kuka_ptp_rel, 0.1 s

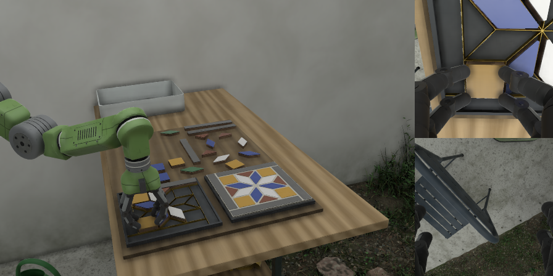R joints 11 -29 89 58 109 161 8, 446 -268 137, 0 0 -100, 0 100 0, 126, tips 18 -74 147, 18 74 147, -18 74 147, -18 -74 147. L joints -1 21 28 59 129 136 -13, 596 192 46, 1 0 -100, 79 61 0, 31, tips 18 23 145, 18 -23 146, -18 -23 146, -18 26 146. Torso joints 746. Base. Camera 1052 -509 630, -33 85 -41, 94 35 -5

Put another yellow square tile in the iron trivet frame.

L: GRIP(52.4)
L: SET_thumb({thumb_x 0.0, thumb_y 1.4, thumb_z 0.0})
L: SET_index({index_x 0.0, index_y -2.1, index_z 0.0})
L: SET_middle({middle_x 0.0, middle_y -2.2, middle_z 0.0})
L: SET_ring({ring_x 0.0, ring_y 1.6, ring_z 0.1})
